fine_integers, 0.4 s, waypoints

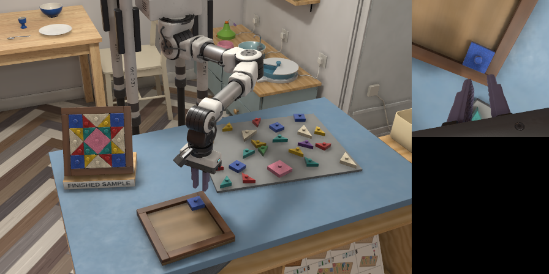R 819 -141 72, 0 0 -100, -78 -63 -1, 21. Base. Camera 1810 -553 936, -77 33 -54, 39 92 1
81897,-14111,7204,-28302,13499,-15,2072,0,0,0

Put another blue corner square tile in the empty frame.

74528,-1968,8170,-27330,15453,110,2072,-16,18,-1
